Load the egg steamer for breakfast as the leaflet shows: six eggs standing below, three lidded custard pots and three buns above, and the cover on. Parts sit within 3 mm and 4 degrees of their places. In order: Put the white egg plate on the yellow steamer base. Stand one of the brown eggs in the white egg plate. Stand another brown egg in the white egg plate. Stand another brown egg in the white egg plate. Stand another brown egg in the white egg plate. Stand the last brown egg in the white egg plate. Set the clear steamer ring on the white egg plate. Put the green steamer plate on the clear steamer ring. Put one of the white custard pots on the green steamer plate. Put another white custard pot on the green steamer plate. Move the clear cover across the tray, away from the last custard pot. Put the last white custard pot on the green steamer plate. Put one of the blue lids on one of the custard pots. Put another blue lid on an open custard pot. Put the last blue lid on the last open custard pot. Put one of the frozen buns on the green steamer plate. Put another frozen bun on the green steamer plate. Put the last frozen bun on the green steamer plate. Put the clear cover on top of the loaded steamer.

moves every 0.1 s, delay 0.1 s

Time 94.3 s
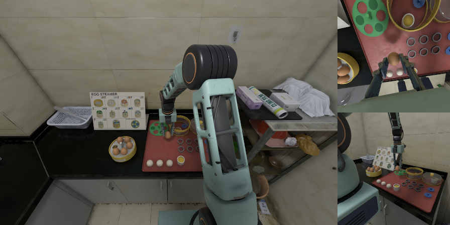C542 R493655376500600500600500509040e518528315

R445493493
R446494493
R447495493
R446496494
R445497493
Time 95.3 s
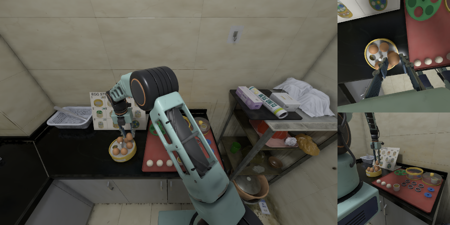C542 R433651368500600499600500509040e487543314

R452505494
R461506495
R473505496
R484504498
R491502500
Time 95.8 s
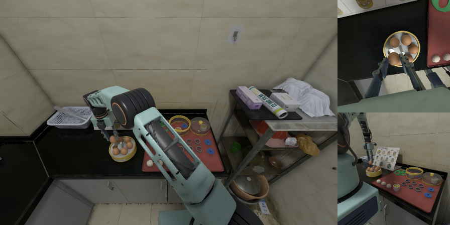C542 R413654366500600499600500509040e477554313

R495501500
hold
hold
hold
hold
hold
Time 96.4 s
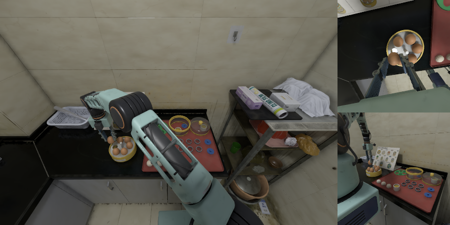C542 R410654366499600500600501509040e476556313

hold
R501507500
R502515501
R502524501
R501529501
R499525500
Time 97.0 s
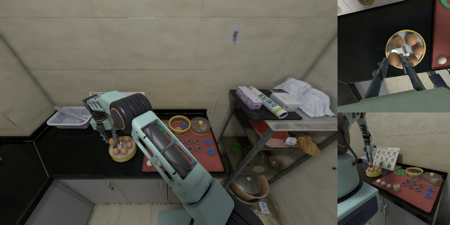C542 R411660366500600500600500509040e475559314

R499519500
R500512500501499500500
R501509500
R500504500
hold
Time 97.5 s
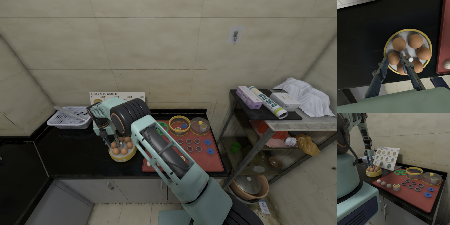C542 R411670366500600500599500510040e473564315

hold
R500500500
hold
R500499499
R500499500500500500507
R500500500
R500500500
hold
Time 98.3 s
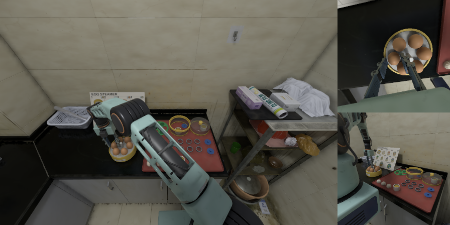C542 R411670366500600500599500510047e473564315

R500499500
R500495500
R500488500
R500480500
R501475500
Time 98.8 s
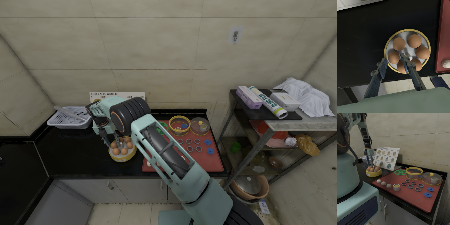C542 R411666366500600500599500510047e474562315

R507474503
R515476507500500500475
R529483514499499500500
R540491520499498500500
R545497523500498499500
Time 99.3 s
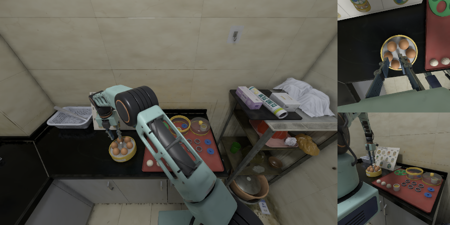C541 R420655370499600500599501511027e480553315

R547499523500498499500
R546501522500497500500
R546503523500497500500
R547504523500497499500
R545505523500497499500
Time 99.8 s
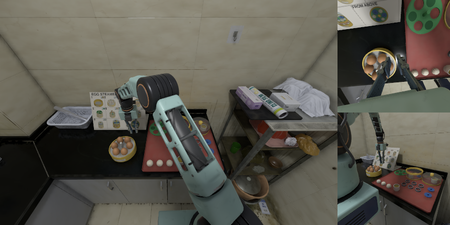C542 R448655384500600500599500517022e496546322

R547506523e527500514
R546506523500498500500e527501514
R546507523500497500500
R545507522500497500500
R546508523500497500500
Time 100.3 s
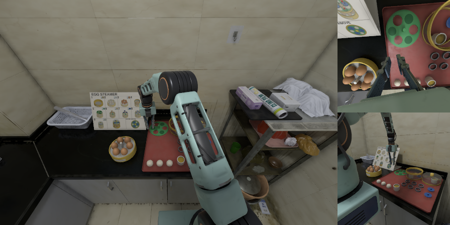C542 R473659397500600500598500522022e510547329

R547509523
R544509522500498499500
R541508521500497499500
R535508517501497500500
R528506513501498500500
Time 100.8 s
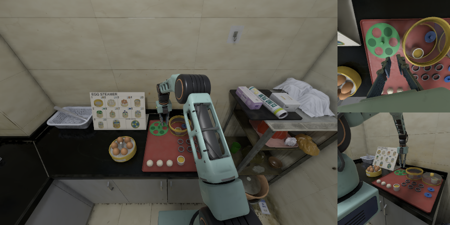C542 R496664408500600500596500526022e521552335

R518504509
R509502506500499499500
R505501503
hold
hold
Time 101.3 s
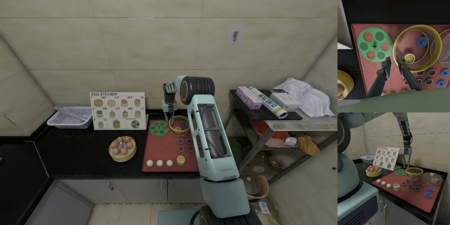C542 R502665411501600500596499528022e524554336

hold
hold
hold
R500501500
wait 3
R500503500
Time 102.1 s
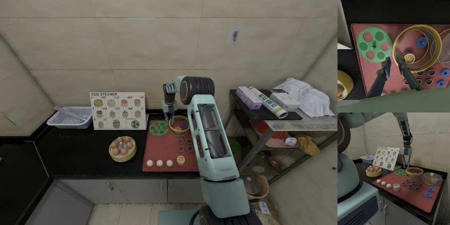C542 R502665411501600500596499528022e524554336

R501507500
R501512500
R500514500
R500511500
R500507500
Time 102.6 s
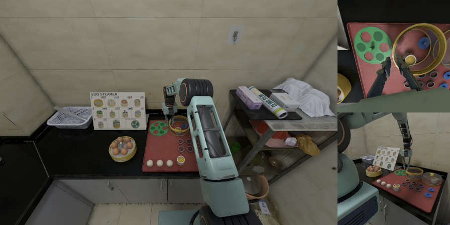C542 R502671411501600500596499528022e523557337

hold
R500501500
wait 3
R500500500500500500478
hold
hold
